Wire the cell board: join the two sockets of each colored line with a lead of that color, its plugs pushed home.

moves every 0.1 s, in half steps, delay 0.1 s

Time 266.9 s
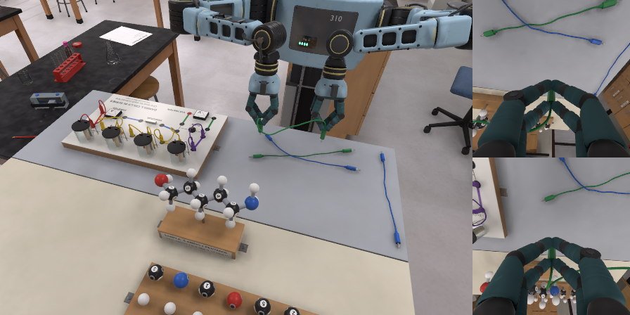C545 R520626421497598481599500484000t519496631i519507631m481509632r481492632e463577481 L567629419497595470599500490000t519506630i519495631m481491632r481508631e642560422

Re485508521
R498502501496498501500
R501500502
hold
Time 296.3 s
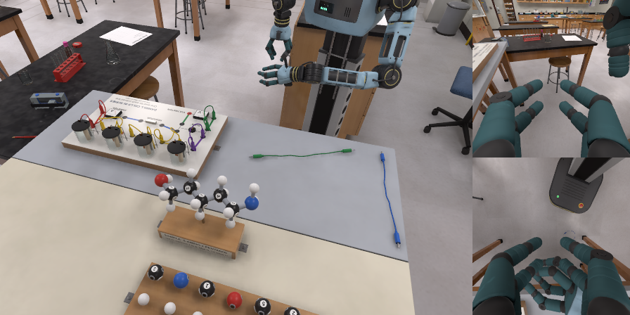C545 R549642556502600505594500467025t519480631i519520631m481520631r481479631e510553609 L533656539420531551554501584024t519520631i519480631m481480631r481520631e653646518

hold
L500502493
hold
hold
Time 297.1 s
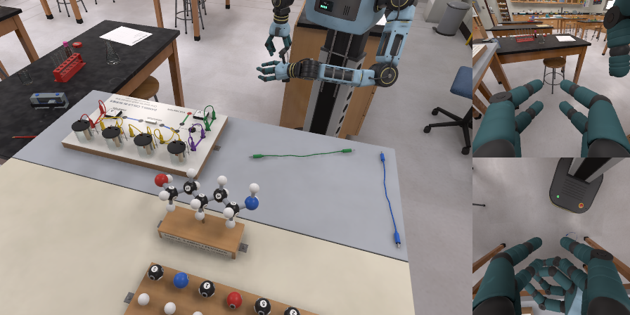C545 R549642562502600505593500464025t519480631i519520631m481520631r481479631e511553617 L532656545421531553556500583024t519520631i519480631m481480631r481520631e652646521

hold
hold
hold
hold
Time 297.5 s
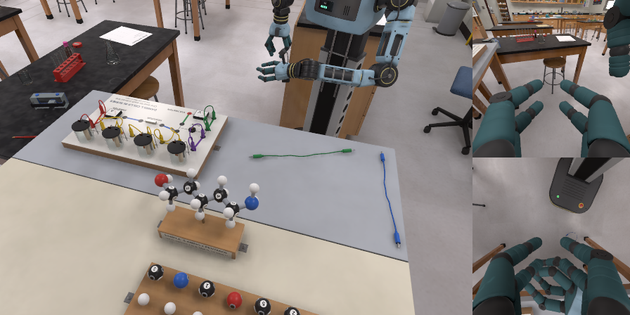C545 R549642562502600505593500464025t519480631i519520631m481520631r481479631e511553617 L532656545421531554556500583024t519520631i519480631m481480631r481520631e652646521

R503502500 L503502500
R503508500e499510498 L503508500e497508500
R501518502e500520500 L501516502e497518500
R501526502e500530500 L501526502e497530500
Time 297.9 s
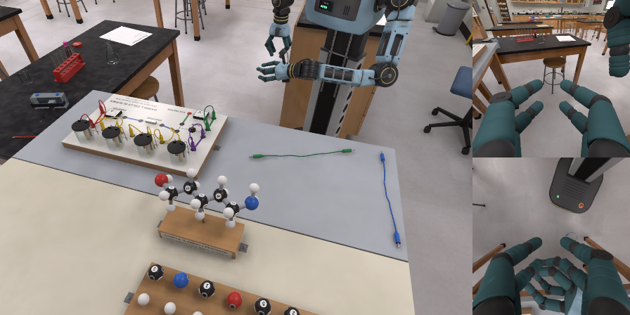C545 R549643562502600505593500464025t519480631i519520631m481520631r481479631e511553617 L532657545421531553556500583024t519520631i519480631m481480631r481520631e652646521

R501536502e500538500 L501536502e497538500
R503544500e500546500 L501544502e497546500
R503554500e500554497 L503554500e498552501
R503562500e499560496 L503562500e498556501
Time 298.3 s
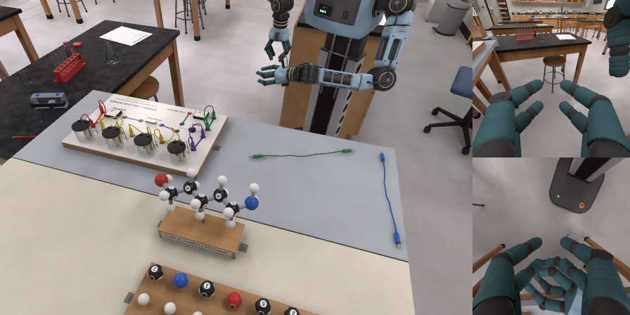C545 R549648562502600505593500464025t519480631i519520631m481520631r481479631e511559617 L532662545421531553556500583024t519520631i519480631m481480631r481520631e652651521

R501568502e498562494 L503566500e500558503
R501562502e499560496 L501562502e498556501
R501558502e499558498 L501558502e498556501
R501556502e499558498 L503558500e497556500
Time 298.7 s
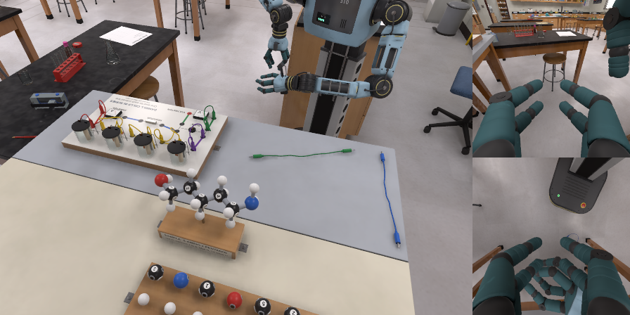C545 R549658562502600505593500464025t519480631i519520631m481520631r481479631e511568617 L532672545421531554556500583024t519520631i519480631m481480631r481520631e652660522

R503554500e500558500 L502554499e499556498
R503558500e499560498 L502558499e499558498
R503556500e500558500 L500554500e499558498
R501556502e500560500 L501556502e497558500
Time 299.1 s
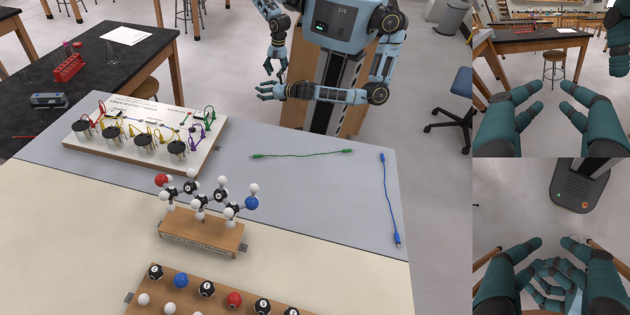C545 R549667562502600505593500464025t519480631i519520631m481520631r481479631e511577617 L532681545421531554556500583024t519520631i519480631m481480631r481520631e652669522

R501558502e500558500 L501558502e498558501
R501556502e500558500 L503556500e500558500
R503558500e500560497 L503558500e500558500
R503556500e499558498 L503556500e500558500
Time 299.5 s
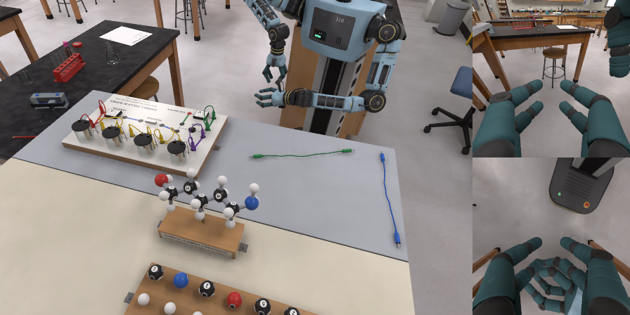C545 R549677562502600505593500464025t519480631i519520631m481520631r481479631e511586617 L532691545421531553556500583024t519520631i519480631m481480631r481520631e652679522

R503556500e500558500 L501556502e499556498
R501558502e499558498 L501558502e498556501
R501552502e500556500 L501552502e499554498
R501554502e499556498 L503554500e498556501
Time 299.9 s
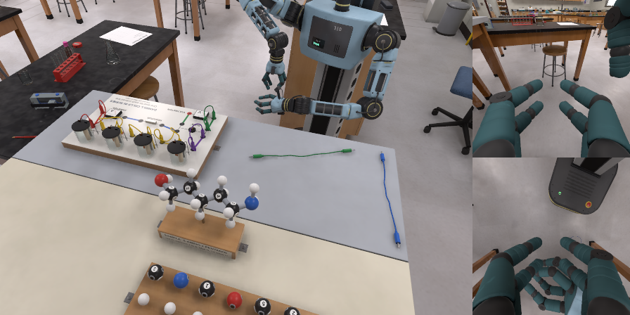C545 R549686562502600505593500464025t519480631i519520631m481520631r481479631e511595617 L532700545421531553556500583024t519520631i519480631m481480631r481520631e652688522

R500554500e500556500 L503554500e500556500
R502554499e500556500 L503554500e499556498
R502556499e499558498 L501556502e497556500
R503554500e500556500 L500554500e497556500
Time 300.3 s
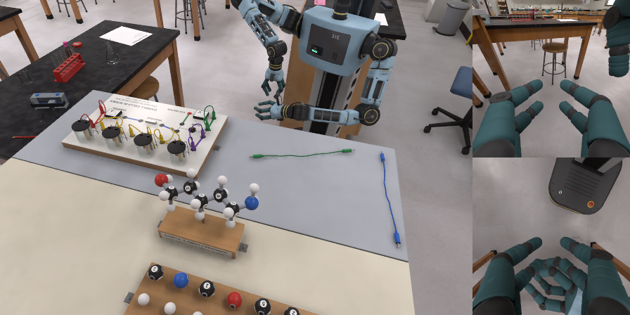C545 R549695562502600505593500464025t519480631i519520631m481520631r481479631e511604617 L532709545421531554556500583024t519520631i519480631m481480631r481520631e652697522

R501556502e500558500 L500556500e498556501
R501554502e500556500 L501554502e499556498
R501554502e500558500 L503554500e499556498
R501554502e500558500 L503554500e500556500
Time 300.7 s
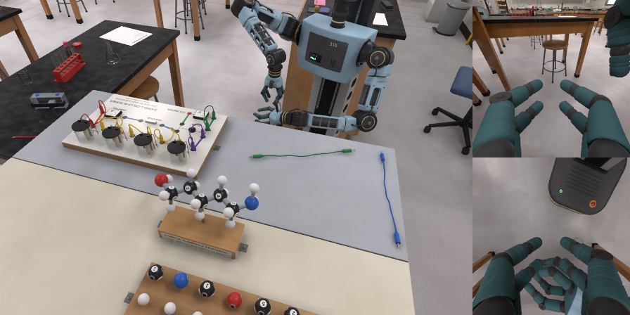C545 R549704562502600505593500464025t519480631i519520631m481520631r481479631e511613617 L532718545421531553556500583024t519520631i519480631m481480631r481520631e652705522

R503554500e500556500 L503554500e498556501
R503556500e500558497 L501556502e498556501
R503554500e500556500 L501554502e497556500
R501556502e500558500 L500556500e497556500
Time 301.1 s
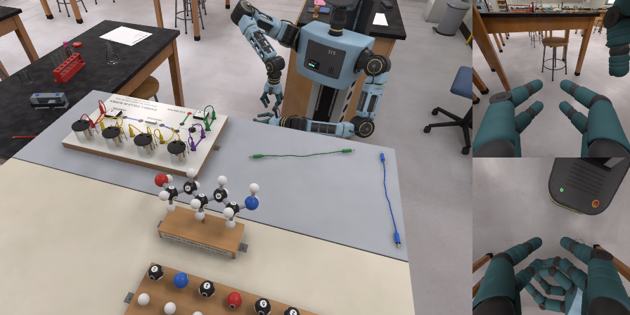C545 R549712562502600505593500464025t519480631i519520631m481520631r481479631e511622617 L532726545421531554556500583024t519520631i519480631m481480631r481520631e652714522

R501558502e500558500 L500556500e499556498
R501556502e500558500 L501556502e499556498
R500556500e500558500 L501556502e500556500
R500552500e500556500 L503552500e500556500
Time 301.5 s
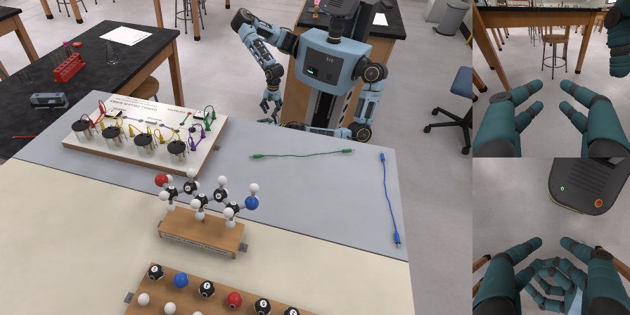C545 R549721562502600505593500464025t519480631i519520631m481520631r481479631e511631617 L532735545421531554556500583024t519520631i519480631m481480631r481520631e652723522

R500548500e501554502 L503548500e499556498
R503540500e501550504 L503540500e498552497
R503532500e502540503 L500530500e498542497
R503522500e501526502 L500520500e497528500
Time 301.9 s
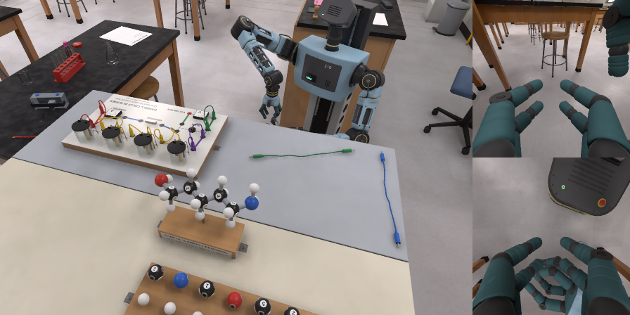C545 R549729562502600505593500464025t519480631i519520631m481520631r481479631e511640617 L533743545421531553556500583024t519520631i519480631m481480631r481520631e652732521

hold
hold
hold
hold
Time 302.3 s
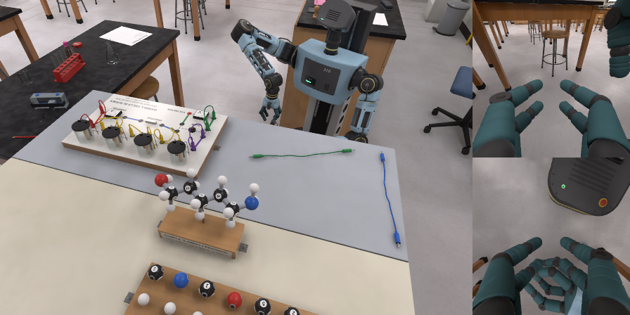C545 R549732562502600505593500464025t519480631i519520631m481520631r481479631e512643617 L532746545421531553556500583024t519520631i519480631m481480631r481520631e652736521

L501502502
R501504502 L501504502
R501510502e499512498 L501510502e500510500
R501518502e500522500 L503518500e500520500
R501528502e500532500 L503528500e499530498
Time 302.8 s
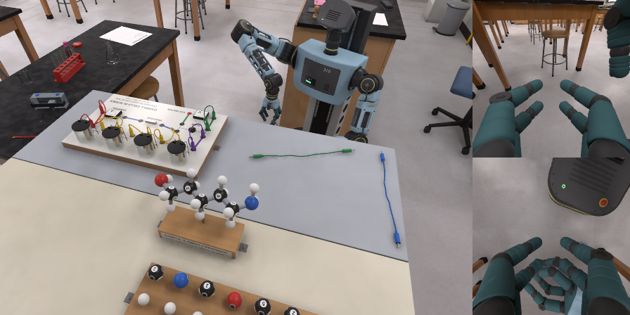C545 R549733562502600505593500464025t519480631i519520631m481520631r481479631e511643617 L532747545421531553556500583024t519520631i519480631m481480631r481520631e652736521

R500536500e500540500 L502538499e499538498
R500546500e499548498 L500546500e499546498
R500556500e500554497 L500554500e498552501
R503564500e499560496 L501562502e500556503
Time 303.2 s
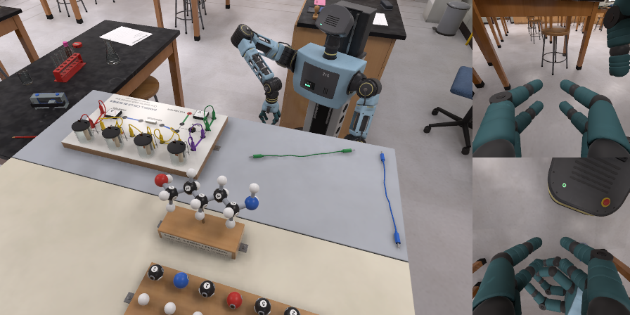C545 R549739562502600505593500464025t519480631i519520631m481520631r481479631e511649617 L532753545421531553556500583024t519520631i519480631m481480631r481520631e652741521

R503566500e498560494 L501566502e500558503
R503564500e499560496 L501564502e500558503
R501558502e499558498 L503560500e500558500
R501556502e500558500 L503556500e500558500
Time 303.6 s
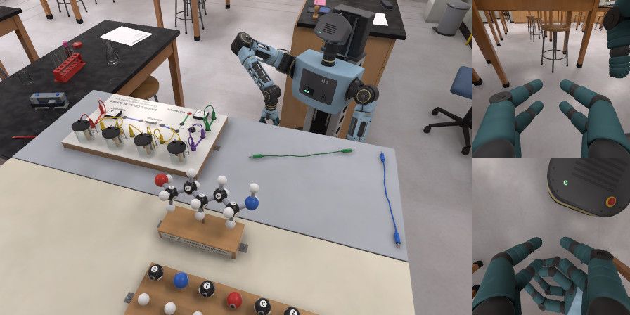C545 R549750562502600505593500464025t519480631i519520631m481520631r481479631e511658617 L532763545421531554556500583024t519520631i519480631m481480631r481520631e652750522

R501554502e500558500 L502556499e499558498
R500556500e500558500 L500556500e499558498
R500558500e499560498 L500558500e497558500
R500560500e499560498 L501558502e498558501
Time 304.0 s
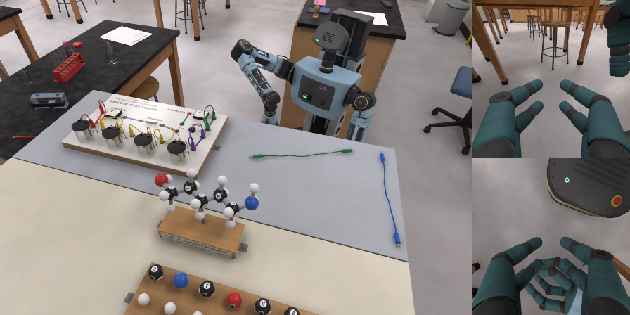C545 R549759562502600505593500464025t519480631i519520631m481520631r481479631e511667617 L532773545421531554556500583024t519520631i519480631m481480631r481520631e652760522

R501556502e499558498 L501556502e500558500
R501558502e499558498 L501558502e500558500
R503556500e500558500 L500556500e500556500
R502556499e500558500 L502556499e500556500
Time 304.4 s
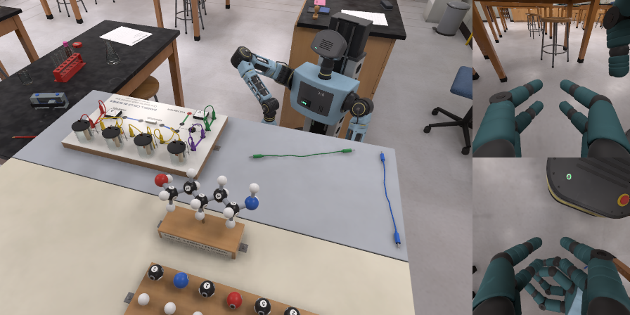C545 R549768562502600505593500464025t519480631i519520631m481520631r481479631e511676617 L532782545421531553556500583024t519520631i519480631m481480631r481520631e652769522

R502556499e499558498 L502556499e500556500
R500556500e499558498 L500556500e500556500
R501556502e500556500 L501554502e500556500
R501554502e500556500 L501554502e500556500
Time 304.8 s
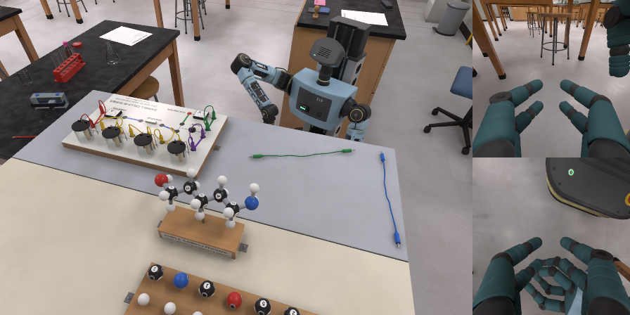C545 R549777562502600505593500464025t519480631i519520631m481520631r481479631e511686616 L532791545421531553556500583024t519520631i519480631m481480631r481520631e652778522

R501552502e500556500 L501552502e500556500
R500552500e500556500 L500552500e500556500
R500556500e500556500 L500554500e498556501
R500554500e500556500 L500554500e500556500
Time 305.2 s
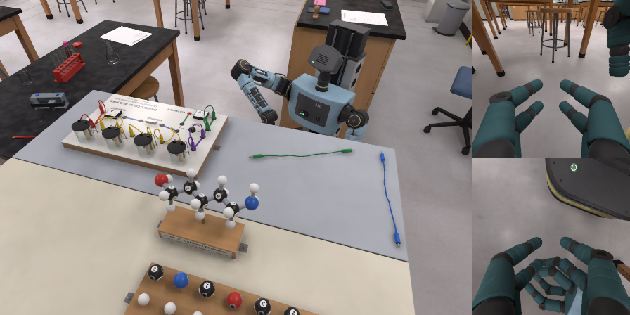C545 R549786562502600505593500464025t519480631i519520631m481520631r481479631e511694617 L532800545421531553556500583024t519520631i519480631m481480631r481520631e652787522

R501556502e499556498 L500556500e500556500
R501554502e500556500 L501554502e500556500
R501554502e500556500 L503554500e500556500
R502554499e500556500 L503554500e500556500
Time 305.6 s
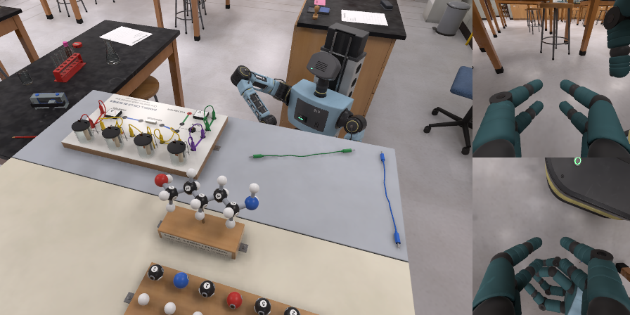C545 R549795562502600505593500464025t519480631i519520631m481520631r481479631e511703617 L532808545421531553556500583024t519520631i519480631m481480631r481520631e652795522

R502554499e500556500 L502556499e500556500
R500556500e499558498 L500556500e500556500
R500554500e500556500 L500554500e499556498
R500556500e500558500 L500556500e500556500
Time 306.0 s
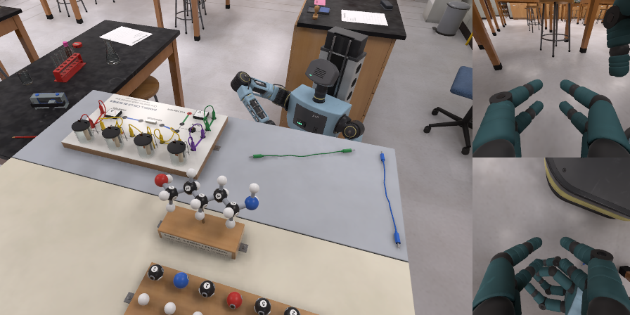C545 R549803562502600505593500464025t519480631i519520631m481520631r481479631e511712617 L533817545421531553556500583024t519520631i519480631m481480631r481520631e652804522

R501554502e500556500 L500554500e500556500
R501556502e499558498 L500556500e500556500
R501556502e500556500 L501554502e500556500
R500554500e500556500 L501552502e500556500
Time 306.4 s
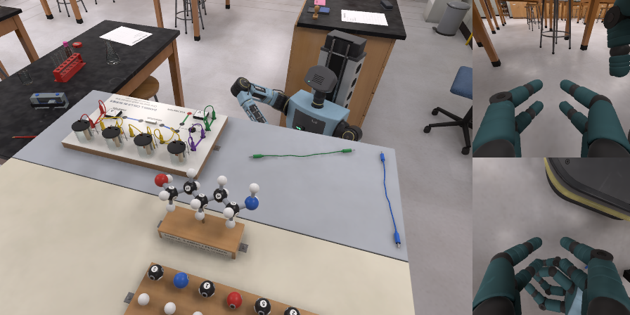C545 R549812562502600505593500464025t519480631i519520631m481520631r481479631e511721617 L532826545421531553556500583024t519520631i519480631m481480631r481520631e652813522

R500548500e501554502 L500548500e499556498
R500540500e501550504 L500542500e498552497
R502532499e501540504 L500532500e499542498
R502522499e501528502 L500522500e499528498
